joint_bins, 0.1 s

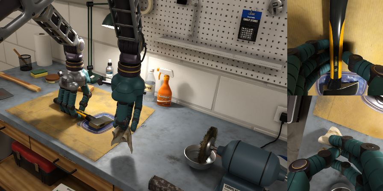R joints -9 55 -5 88 -20 38 0, 761 -83 155, 4 7 -100, 93 36 6, 0, tips 0 -5 227, 37 -4 228, 0 21 237, -37 -2 228. L joints -3 75 -32 57 14 49 166, 860 302 37, 0 0 -100, 100 0 0, 28, tips 0 32 231, 37 -25 234, 0 -25 234, -37 -25 234. Torso joints 304. Camera -4 -649 755, 76 48 -44, 56 -83 6

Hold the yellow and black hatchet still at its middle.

131 129 134 126 127 127 117 0 128 128 128 128 128 128 128 128 128 128 128 128 128 128 128 128 128 128 128 17 128 128 128 128 128 128 128 128 128 128 128 128 128
